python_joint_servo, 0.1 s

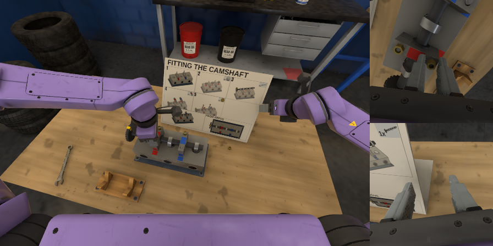R joints 143 93 42 135 41 80 25, 482 -330 176, 62 0 -79, 0 -100 0, 59. L joints 131 40 59 129 89 83 -33, 359 108 155, 0 0 -100, -100 -7 0, 22. Torso joints 747. Base. Head 0 56. Camera 121 0 611, 56 0 -83, 0 -100 0
right.servo_j([2.488, 1.631, 0.729, 2.360, 0.720, 1.390, 0.435])
right.gripper.move(0.059)
left.servo_j([2.287, 0.691, 1.027, 2.257, 1.561, 1.444, -0.577])
left.gripper.move(0.022)
torso.move(0.747)
base.move(0.000, 0.000, 0.000)
head.move(0.000, 0.978)

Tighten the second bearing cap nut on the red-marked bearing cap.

left.servo_j([2.283, 0.695, 1.029, 2.257, 1.558, 1.448, 0.132])
